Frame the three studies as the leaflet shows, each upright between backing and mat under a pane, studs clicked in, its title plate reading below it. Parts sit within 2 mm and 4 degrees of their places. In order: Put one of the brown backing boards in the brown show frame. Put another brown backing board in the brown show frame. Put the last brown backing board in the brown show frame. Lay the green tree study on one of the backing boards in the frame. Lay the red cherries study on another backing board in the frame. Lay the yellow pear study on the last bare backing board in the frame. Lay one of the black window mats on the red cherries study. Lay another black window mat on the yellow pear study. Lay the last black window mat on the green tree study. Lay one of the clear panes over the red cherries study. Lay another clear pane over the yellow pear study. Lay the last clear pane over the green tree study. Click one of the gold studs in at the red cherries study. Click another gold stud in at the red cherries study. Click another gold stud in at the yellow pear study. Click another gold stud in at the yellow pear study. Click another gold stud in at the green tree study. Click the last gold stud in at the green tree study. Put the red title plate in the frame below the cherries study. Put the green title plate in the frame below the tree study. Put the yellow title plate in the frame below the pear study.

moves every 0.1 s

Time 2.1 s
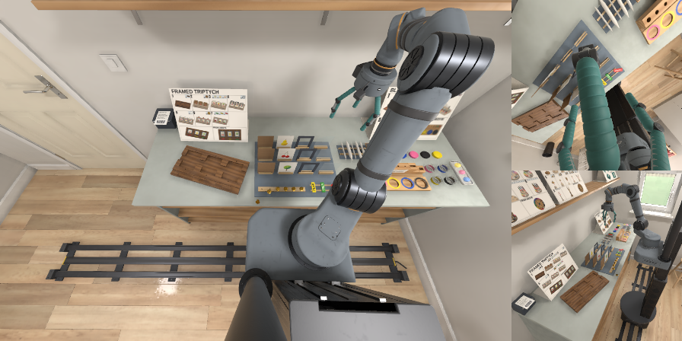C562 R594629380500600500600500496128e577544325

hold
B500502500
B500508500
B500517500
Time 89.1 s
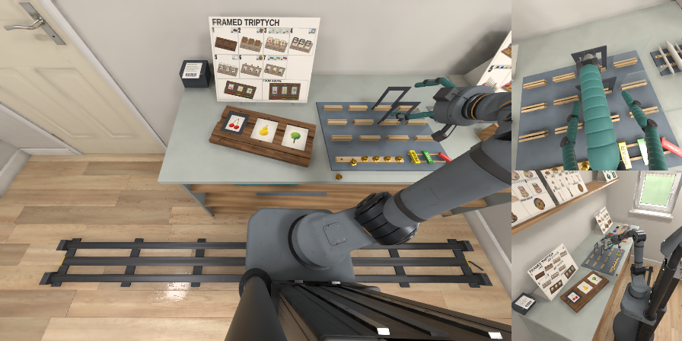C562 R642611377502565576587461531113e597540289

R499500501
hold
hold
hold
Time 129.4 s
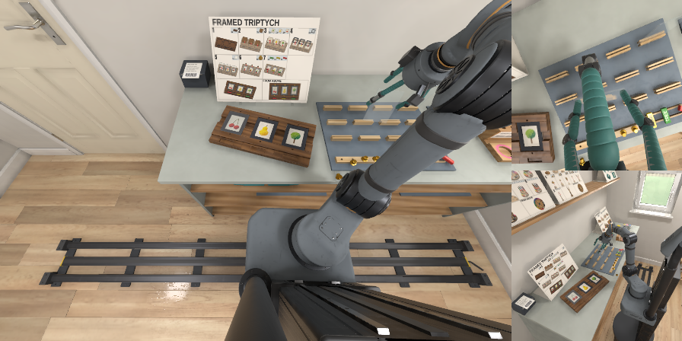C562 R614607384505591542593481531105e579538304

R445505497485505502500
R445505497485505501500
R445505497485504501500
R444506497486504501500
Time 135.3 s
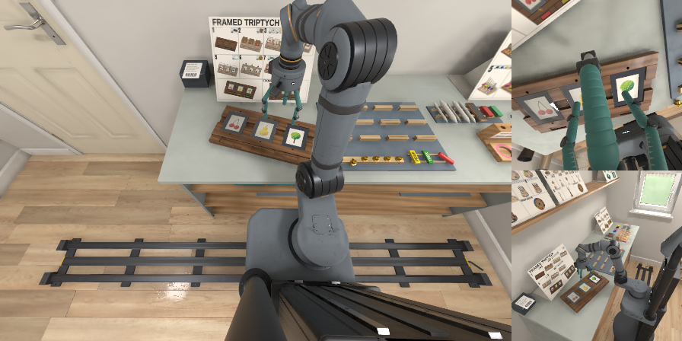C562 R527624381500600500598500522113e539539324

R554492506
R554493506
R554493506
R554494506502499499500
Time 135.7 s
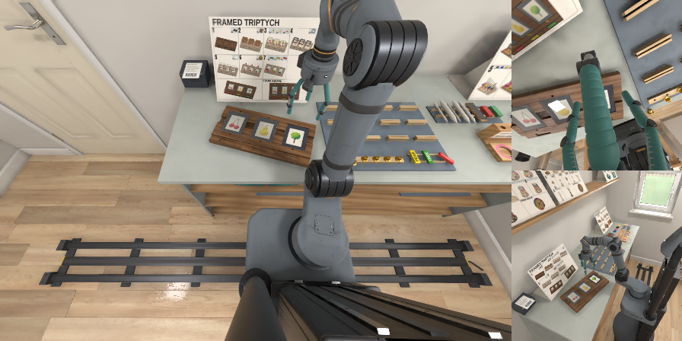C562 R550620383500600499598500522113e550540325

R554494506504499499500
R554493506507498500500
R554492506510497500500
R555492506512497499500
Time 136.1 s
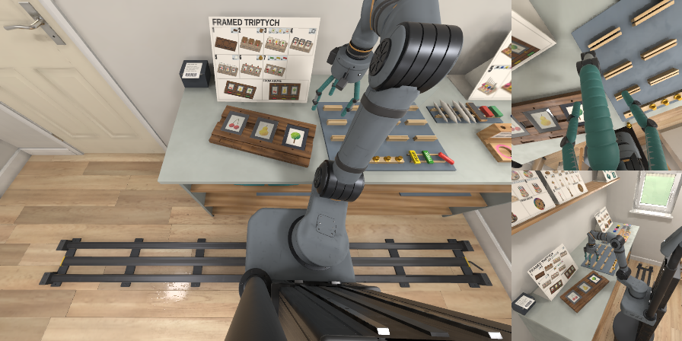C562 R574618386500600509597498525113e561540321

R554492506512496498500
R555493506513496498500
R555492506514496498500
R555492505514496499500
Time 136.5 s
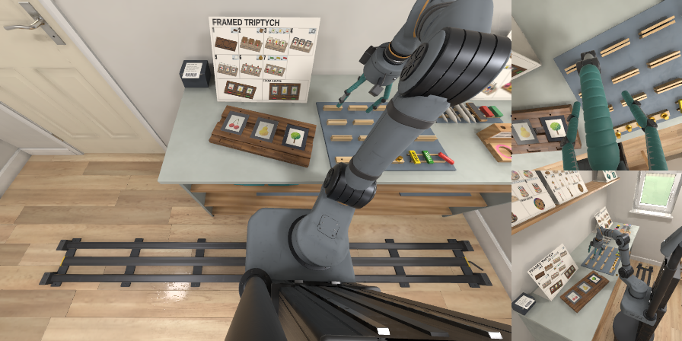C562 R598614388501596527595491530113e571539315

R554493506514496498500
R555494506515496498500
R554494506515496498500
R556493506516496497500
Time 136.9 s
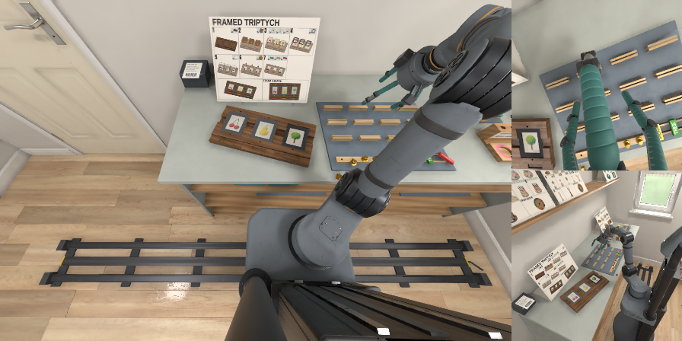C562 R621612390501589546593482533113e584540310

R554494507515496497500
R554495507515496497500
R554496507514497497500
R554497508513497497500
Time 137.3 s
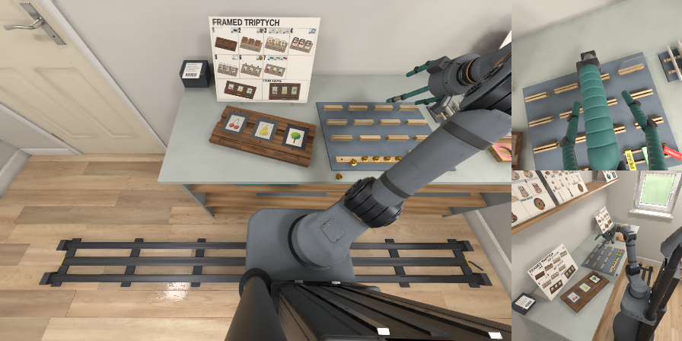C562 R642610393501579562590473534113e600545307

R551498509512498497500
R544500509511498498500
R537501509509499498500
R527502510506499499500
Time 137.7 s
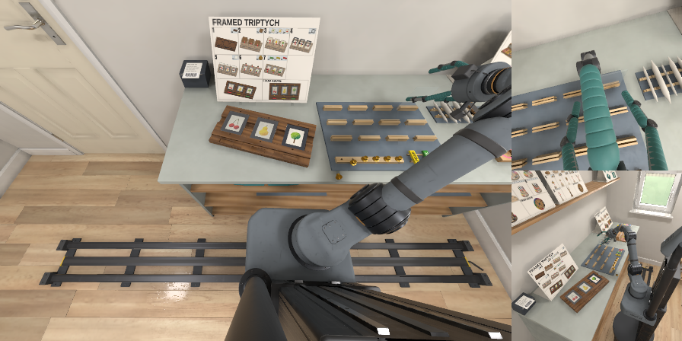C562 R664610396501568574587464532113e615553308

R517503510504500499500
R508503508503500499500
R503502504
hold
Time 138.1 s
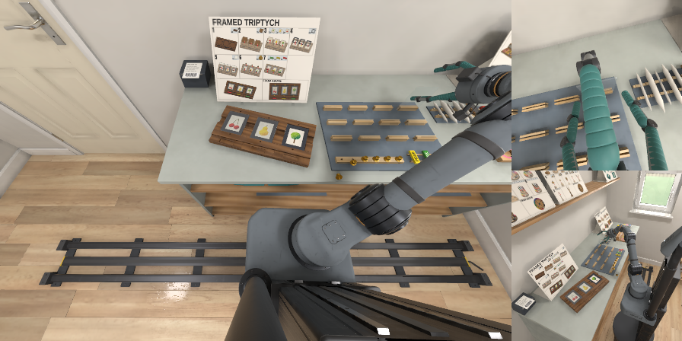C562 R670611399501565576587462531113e620558310

hold
hold
R499506508
R499511515499500501500
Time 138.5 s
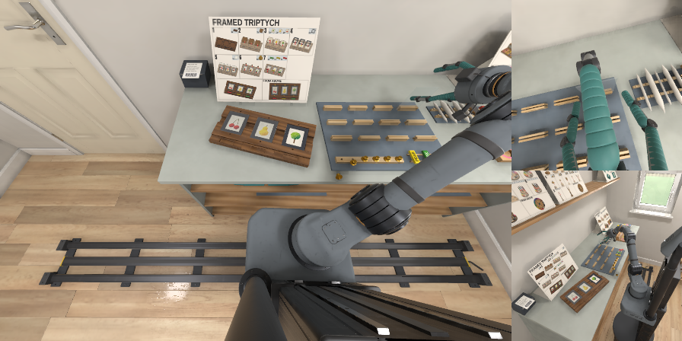C562 R670612400501564577587461531113e620558311

R499513517
R501510513
R501507509
R500506507
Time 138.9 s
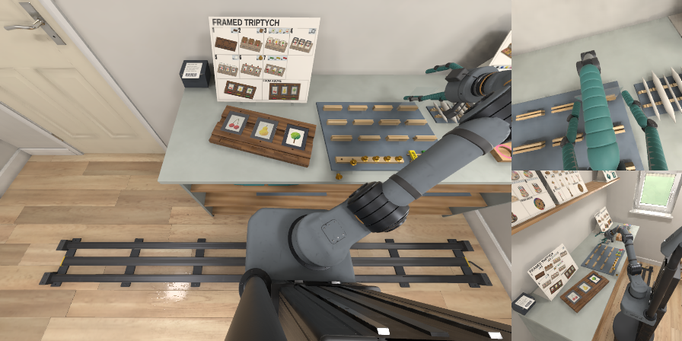C562 R669616405500565576587463532113e621562316

R500503504
R500501501
hold
hold
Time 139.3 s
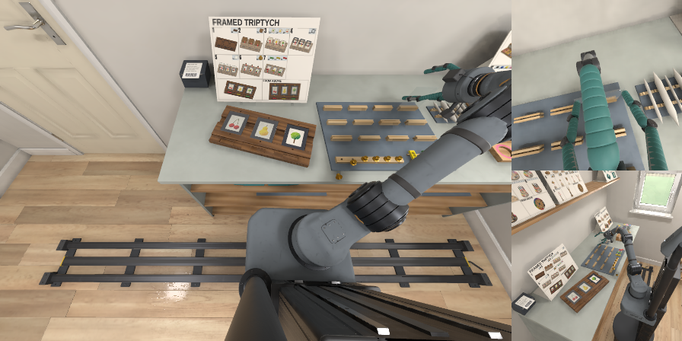C562 R669617407501565576587463532113e621563316

hold
R500500500500500500489
hold
hold
hold
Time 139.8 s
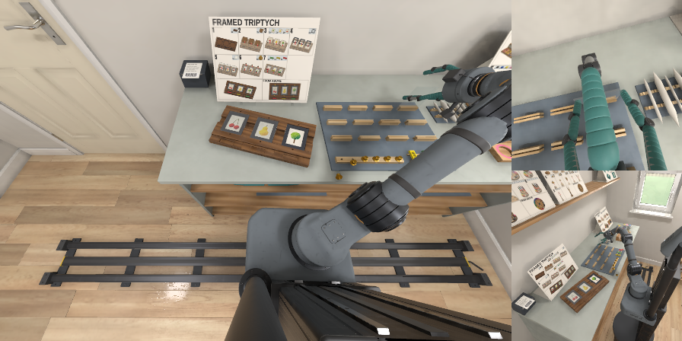C562 R669617407501565576587463532105e621563316

hold
hold
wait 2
R500495500
R500489500
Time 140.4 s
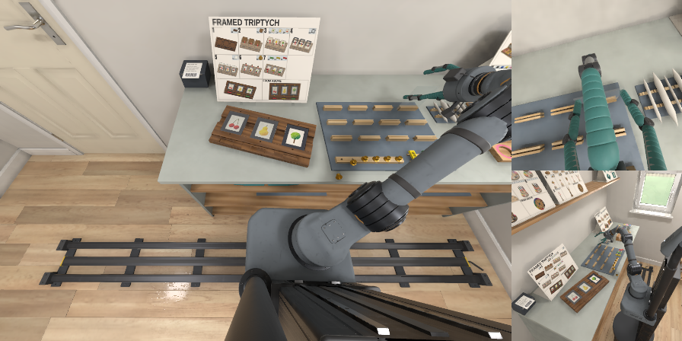C562 R669616407501565576587463532105e621563316

R500483500
R498480500499500500500
R487481497497501500500
R474485493494502501500
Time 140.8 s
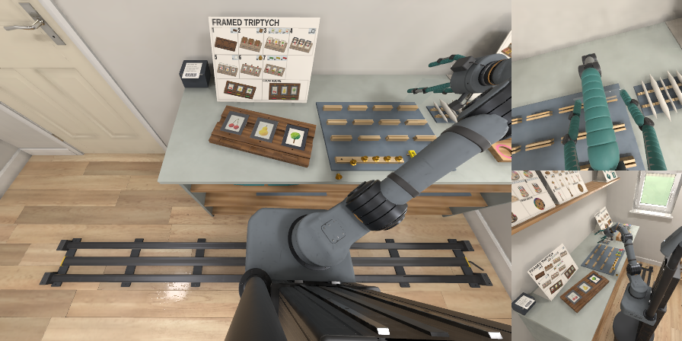C562 R666608406501567574588464531105e618560316

R460490489490502502500
R452495486487503502500
R447499486485504502500
R446501485484504502500
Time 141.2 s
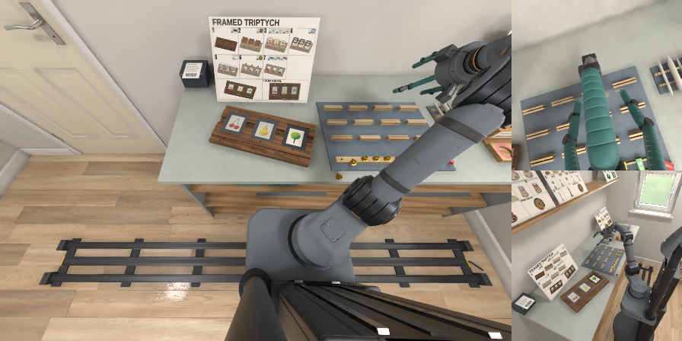C562 R646606400503579561590471532105e603548314

R447503484483504503500
R446504484482505503500
R447505484481506502500
R447506484481506501500
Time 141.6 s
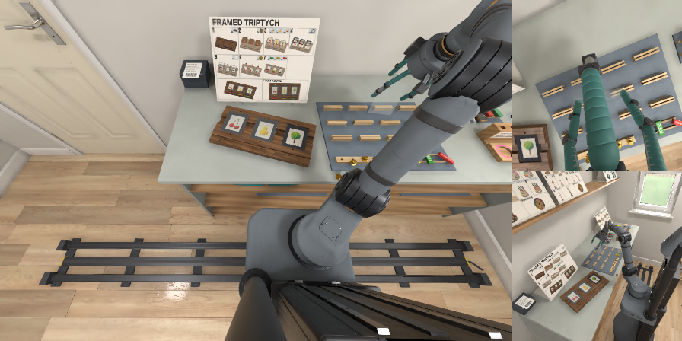C562 R623607394505592540593482530105e587542316

R447506483482506501500
R447506483482506501500
R447507483483505501500
R446508484484505501500
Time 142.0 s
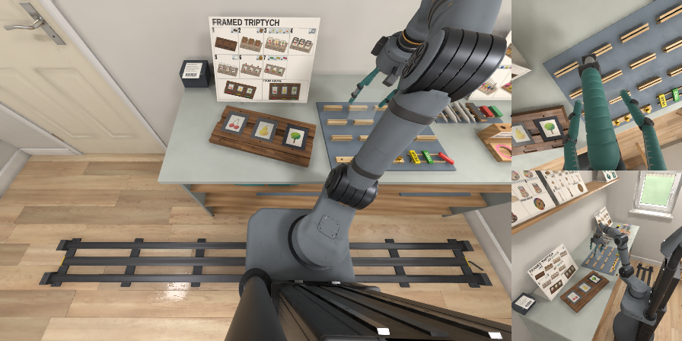C562 R600610387506598517596489526105e574541320

R446508482485505501500
R447507482486505500500
R447507482489504500500
R447507483493502500500
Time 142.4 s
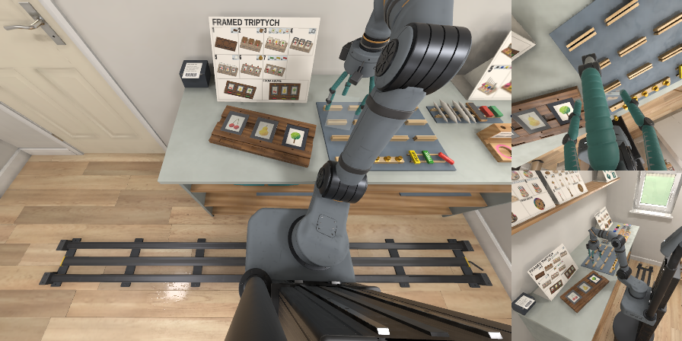C562 R578613379507600500598493521105e562540322

R447506482
R448506483
R449507483499500501500
R451508484
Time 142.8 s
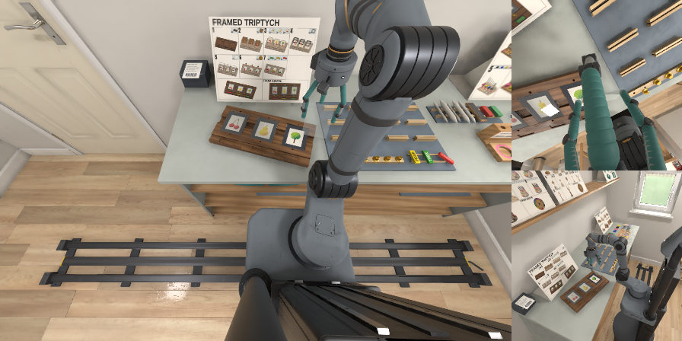C562 R558615373508600499598493521105e552538315

R457509486
R465509489
R475510492
R484509494
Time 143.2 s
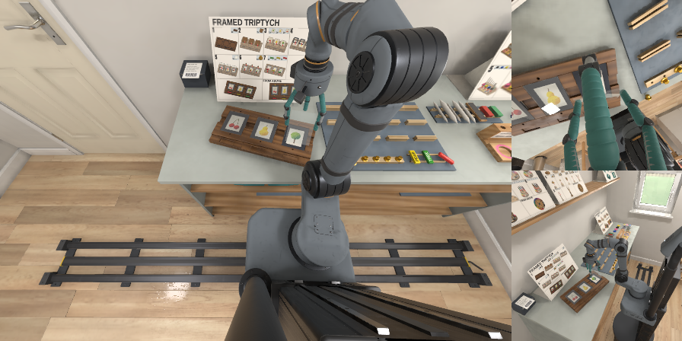C562 R543619368507600498598493521105e546537312

R491506497
R497503499
hold
hold
hold
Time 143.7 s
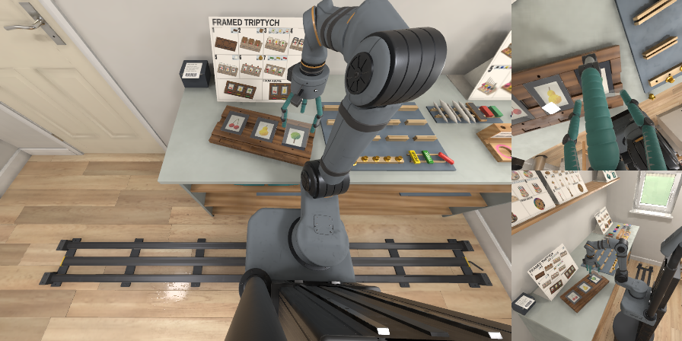C562 R541621367507600498598494521105e545537311

R500503500
R500506500499500500500
R500506500
R500505500
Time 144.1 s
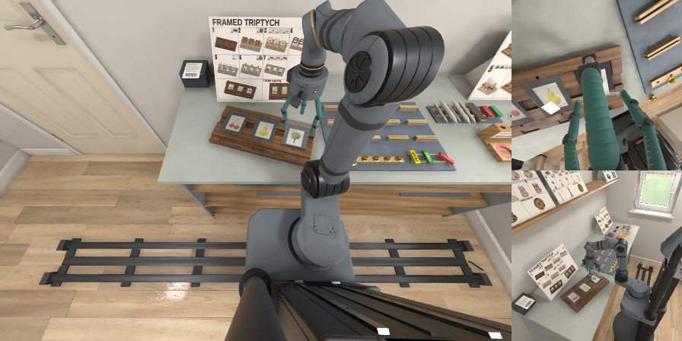C562 R541623367507600497598494521105e545537312

R499503500
R498502501501500502500
R499503500501500504500
R501505500502501506500
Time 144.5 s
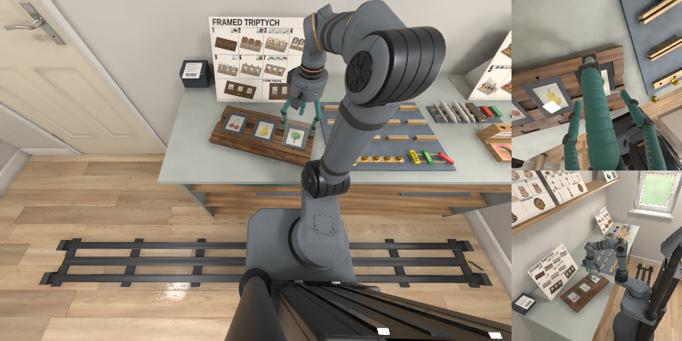C562 R540624367504600498598496521105e546537312

R502508503
R501511505501501502500
R500513505
R500514504
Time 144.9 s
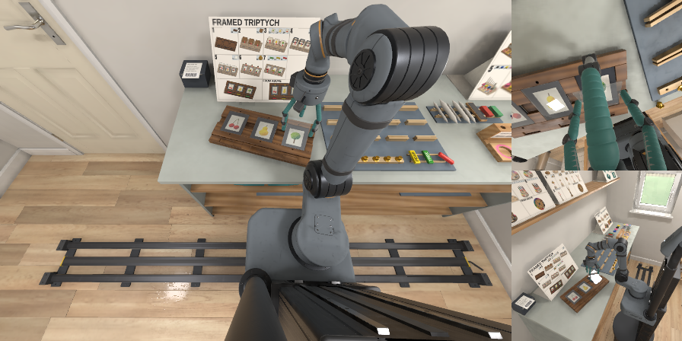C562 R541629369500600499598500521105e547537313

R500513502
R500512502
R500509501
R499505500
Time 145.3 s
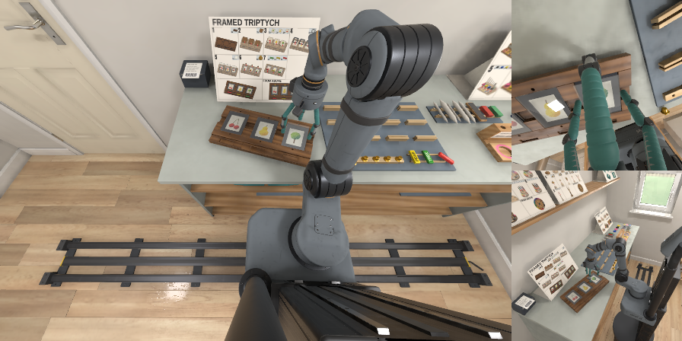C562 R542634370500600499598500521105e547538316

R499502500
hold
hold
R499501500500500500514
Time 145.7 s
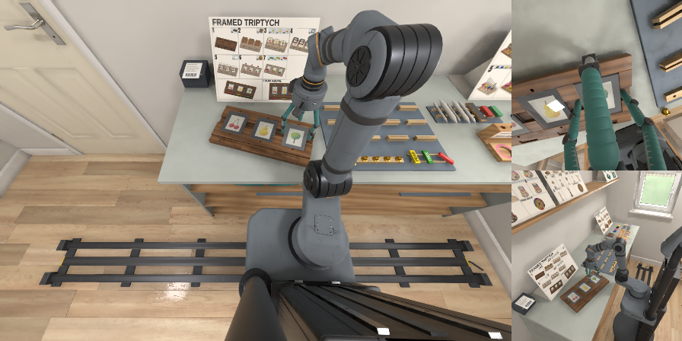C562 R541634370500600499598500521105e547538316

R499501500500500500508
hold
hold
hold
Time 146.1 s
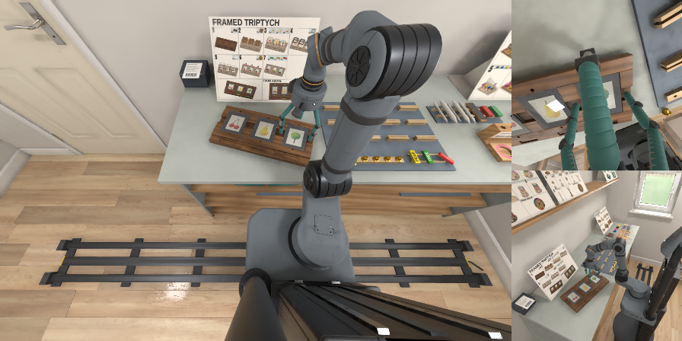C562 R541634370500600499598500521119e547538316

hold
hold
hold
hold
hold
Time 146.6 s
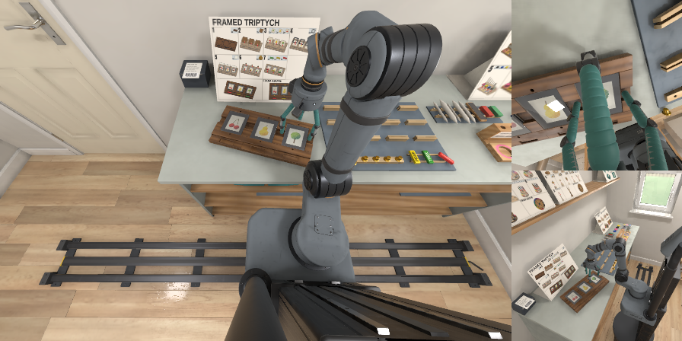C562 R541634370500600499598500521113e547538316

R500496500
R500492500
R500490500
R501488499
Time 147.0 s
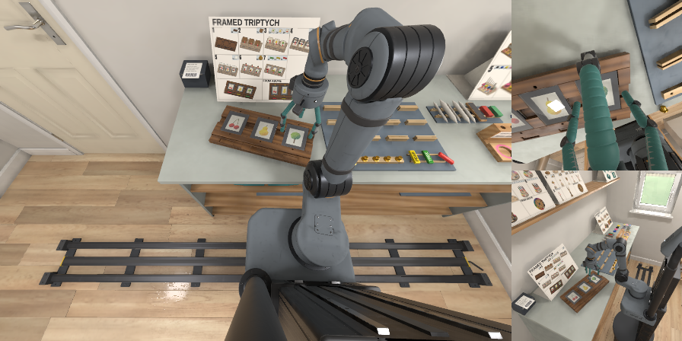C562 R541631370500600499598500521113e547537315

R509483493500498500500
R519479486500495500460
R529481477500492500460
R536485471500490500460
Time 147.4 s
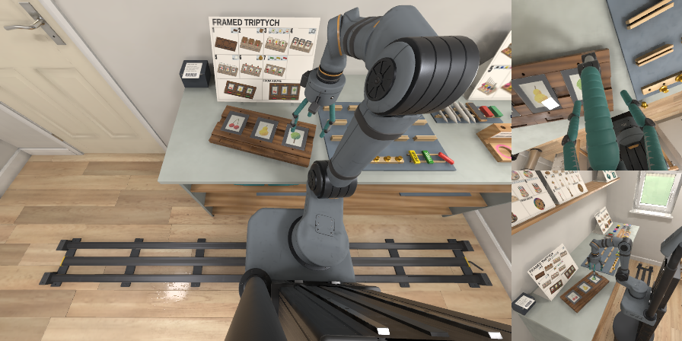C562 R551623362500600500596500529104e552536306

R539490468500489500460
R541493466499489500460
R542495466499489500460
R542497466499490500460
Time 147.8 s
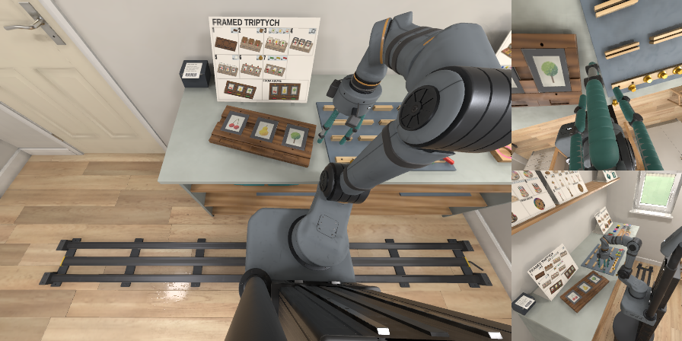C562 R566620350500600501590500543073e559537291

R541500467499493499460
R539503469499497499461
R535506472
R529508477
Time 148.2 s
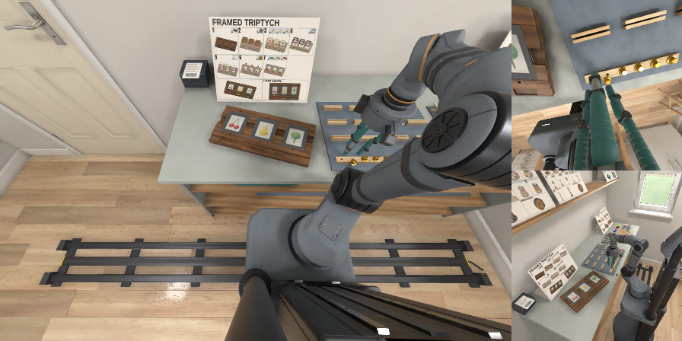C562 R582621337499600501587500549037e563538281

R519510485
R512511491
R506508496
R502504498
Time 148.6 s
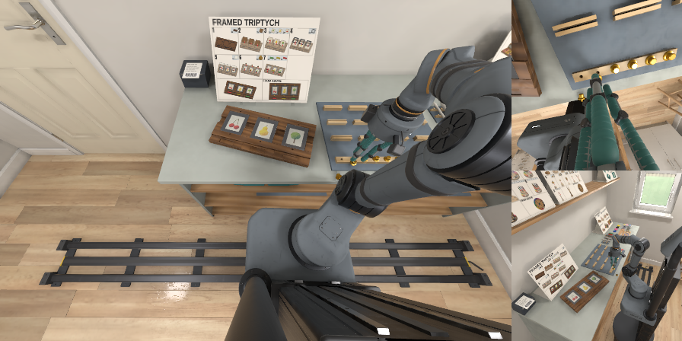C562 R588625332500600500587500549025e564538279

R500502500
hold
hold
R500499500500499500500
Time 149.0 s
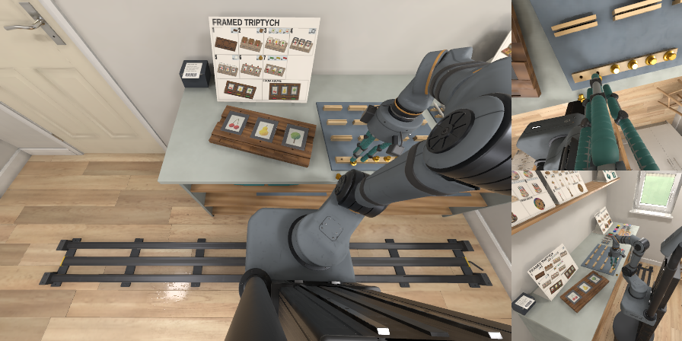C562 R588625332500600500587500549025e564538280

hold
R500500500
R500502500
R501507499
